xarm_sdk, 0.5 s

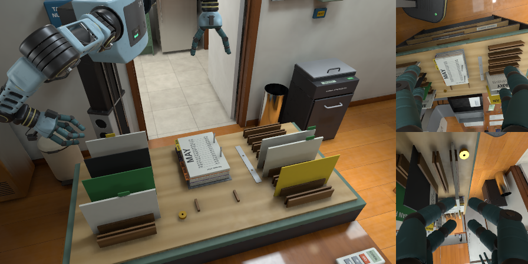R 7 -410 193, 62 36 -70, -42 90 10, 17, tips 19 -17 131, 19 16 131, -19 16 131, -19 -16 131. L 418 -71 372, 5 -23 -97, 97 23 0, 112, tips 19 66 131, 19 -66 131, -19 -66 131, -19 66 131. Base. Camera 534 -999 768, -14 75 -65, 99 17 -2
right.set_servo_cartesian([7.1, -410.1, 192.5, 171.8, 45.1, -161.1])
right.set_gripper_position(130)
right.move_thumb(18.9, -16.8, 131.3)
right.move_index(18.6, 16.4, 131.1)
right.move_middle(-18.6, 16.1, 131.0)
right.move_ring(-18.6, -16.3, 131.1)
left.set_servo_cartesian([417.8, -71.5, 372.2, -179.9, 13.4, 103.2])
left.set_gripper_position(850)
left.move_thumb(18.6, 66.1, 131.0)
left.move_index(18.6, -66.1, 131.0)
left.move_middle(-18.6, -66.1, 131.0)
left.move_ring(-18.6, 66.1, 131.0)
base.move(0.0, 0.0, 0.0)

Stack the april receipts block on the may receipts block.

right.set_servo_cartesian([11.5, -413.6, 171.1, 179.7, 44.8, -155.5])
right.move_thumb(18.9, -16.6, 131.6)
right.move_index(18.6, 17.1, 131.6)
right.move_middle(-18.6, 16.4, 131.4)
right.move_ring(-18.6, -16.6, 131.2)
left.set_servo_cartesian([418.0, -71.2, 372.2, -179.9, 13.4, 103.2])
base.move(0.1, 0.0, 0.0)
